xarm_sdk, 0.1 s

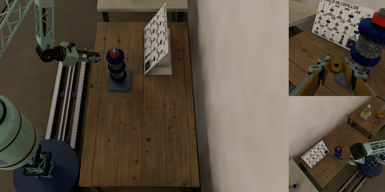R 559 -435 223, 36 -71 -60, -89 -45 0, 36. Base. Camera -522 -760 1712, 47 1 -88, 1 -100 -1
arm.set_servo_cartesian([559.4, -435.5, 223.4, -179.6, -52.8, -63.7])
arm.set_gripper_position(175)
base.move(0.0, 0.0, 0.0)

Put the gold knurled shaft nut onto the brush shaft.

arm.set_servo_cartesian([561.5, -441.5, 280.4, -179.5, -53.3, -60.3])
arm.set_gripper_position(128)
base.move(0.0, 0.1, 0.0)
